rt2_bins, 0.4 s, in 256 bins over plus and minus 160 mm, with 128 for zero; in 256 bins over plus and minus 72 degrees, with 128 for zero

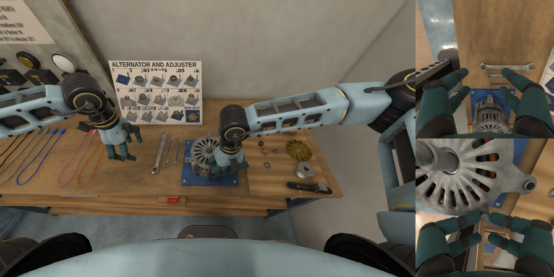R 327 -63 108, -8 -2 -100, 24 -97 0, 10, tips 19 -13 109, 19 14 109, -19 13 108, -19 -13 108. L 379 260 164, 1 0 -100, 100 0 1, 55, tips 19 35 132, 19 -36 131, -19 -35 131, -19 35 131. Base. Head 0 54. Camera 126 1 578, 58 0 -81, 0 -100 0

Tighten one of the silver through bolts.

0 128 128 128 128 128 129 232 128 128 128 128 128 128 128 128 128 128 128 128 128 128 128 128 128 128 130 128 128 128 128 128 128 128 128 128 128 128 128 128 128 128 128 128
